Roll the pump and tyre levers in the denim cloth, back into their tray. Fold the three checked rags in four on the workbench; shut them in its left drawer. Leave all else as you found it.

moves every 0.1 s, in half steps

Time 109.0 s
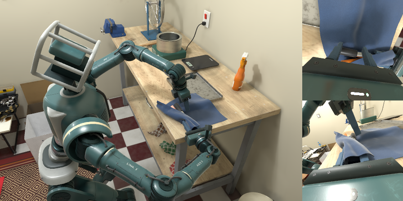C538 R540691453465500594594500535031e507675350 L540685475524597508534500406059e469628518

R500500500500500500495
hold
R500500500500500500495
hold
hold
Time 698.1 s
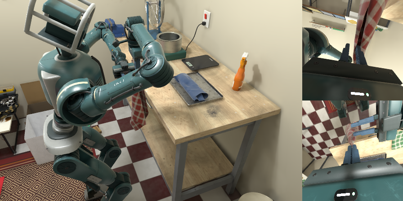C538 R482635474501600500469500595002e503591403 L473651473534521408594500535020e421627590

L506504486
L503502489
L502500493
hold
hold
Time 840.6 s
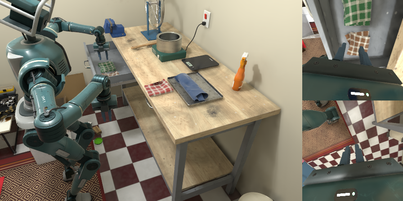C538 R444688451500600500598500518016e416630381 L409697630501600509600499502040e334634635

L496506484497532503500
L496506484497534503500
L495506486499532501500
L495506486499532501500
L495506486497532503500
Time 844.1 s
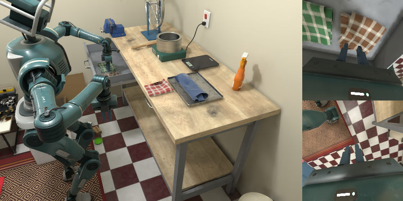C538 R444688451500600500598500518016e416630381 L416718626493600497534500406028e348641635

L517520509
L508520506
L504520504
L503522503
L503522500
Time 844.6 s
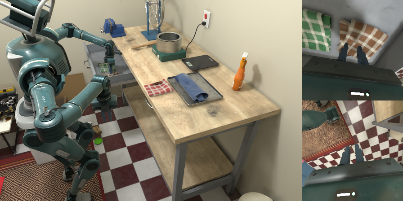C538 R444688451500600500598500518016e416630381 L418724628492600497534500406028e352643635

L503520500
L499518499
L493514498
L489508497
L487504495
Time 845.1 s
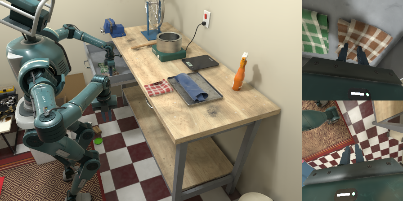C538 R444688451500600500598500518016e416630381 L417728627492600497534500406028e352645634

L486502494
L486502494
L486502494
L485502495
L485502495
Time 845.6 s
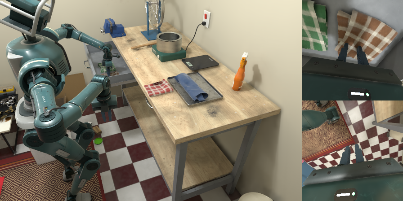C538 R444688451500600500598500518016e416630381 L413729626492600497534500406028e349644635

L486500494
L486500494
L486500494
L486502494
L487502495
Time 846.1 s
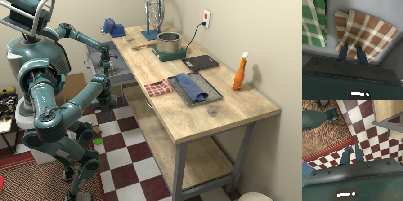C538 R444688451500600500598500518016e416630381 L409729624492600497534500406028e346644635

L487500495
L486500494
L487500495
L487500495
L489502497
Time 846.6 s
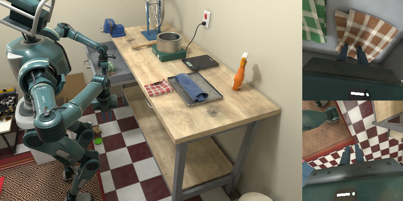C538 R444688451500600500598500518016e416630381 L406729623492600497534500406028e343643635

hold
L499500499
hold
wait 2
L500496500
L501490501
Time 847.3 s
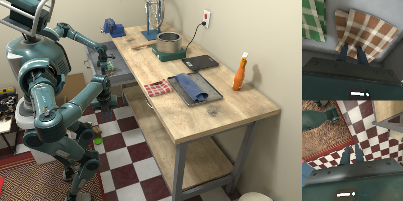C538 R444688451500600500598500518016e416630381 L405729622492600497534500406028e342643635

L503482503
L503476503
L506470503
L503468503
L494474500499500501500
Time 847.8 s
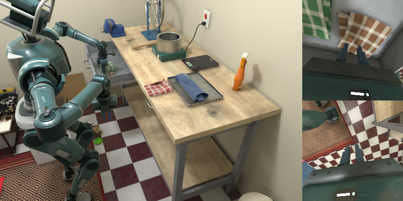C538 R444688451500600500598500518016e416630381 L406723623492600497534500406028e341641635

L486482497498500504500
L479492495497500506500
L476500495497500506500
L482508495498500504500
L487514495
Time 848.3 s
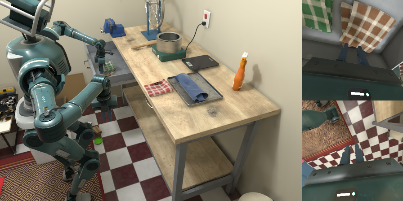C538 R444688451500600500598500518016e416630381 L401720622488599495534500406028e338640635

L493516496
L494516497
L496516498
L496516498
L496516498
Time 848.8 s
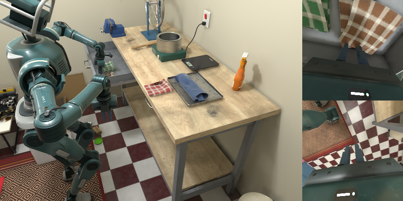C538 R444688451500600500598500518016e416630381 L399724621488599495534500406028e338641635

L497516500
L497514500
L499512499
L499512499
L499510499
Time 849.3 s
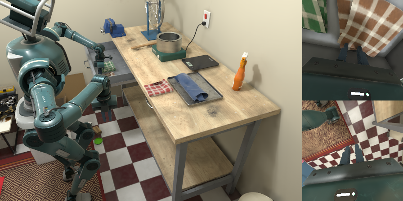C538 R444688451500600500598500518016e416630381 L399729621488599495534500406028e338642635

L499508501
hold
L500502500
hold
hold
L500502500
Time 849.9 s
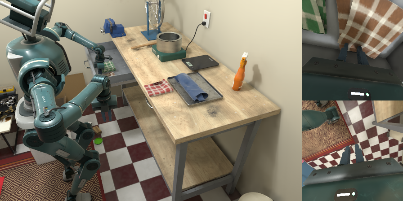C538 R444688451500600500598500518016e416630381 L398730621488599495534500406028e339642635

L500506500
hold
hold
hold
L500502500
L500506500e508498500
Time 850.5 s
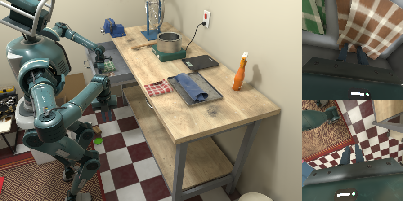C538 R444688451500600500598500518016e416630381 L399731621488599495534500406028e339642635

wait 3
L500504500
L500506500
L500506500
hold
hold
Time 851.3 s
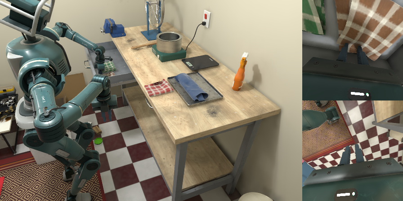C538 R444688451500600500598500518016e416630381 L399732621488599495534500406028e340642635

L500502500
L500498500
L500488500
L501480501
L501472501
L504470502
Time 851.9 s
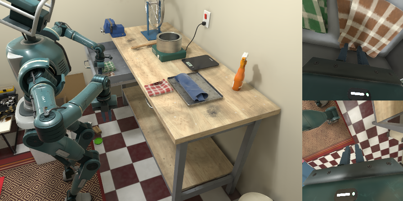C538 R444688451500600500598500518016e416630381 L399728621488599495534500406028e338641635

L506468500
L506468500
L507466499501500499500
L511462500503500494500
L516460499504500490500
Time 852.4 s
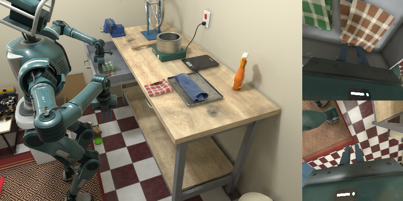C538 R444688451500600500598500518016e416630381 L401718621490599496534500406028e336638635

L517458498505500487500
L517462498503500489500
L514468497503500492500
L511478497502500493500
L507486499502500496500
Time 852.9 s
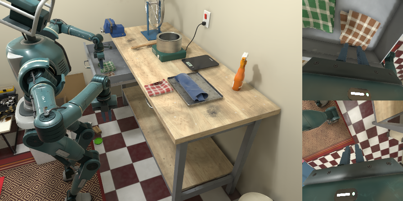C538 R444688451500600500598500518016e416630381 L405708620499600500534500406028e333636635

L503494500
hold
hold
L503490497501500499530
L507478493500500497500
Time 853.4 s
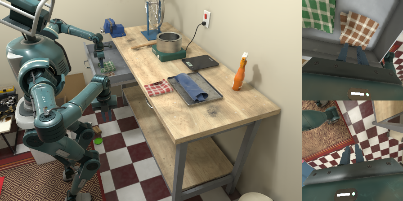C538 R444688451500600500598500518016e416630381 L405707620500600500534500406028e333636635

L514460489500500497500
L522444485502500496500
L532432478503500494500
L537430470502500496500
L548442457500500494500e551488504
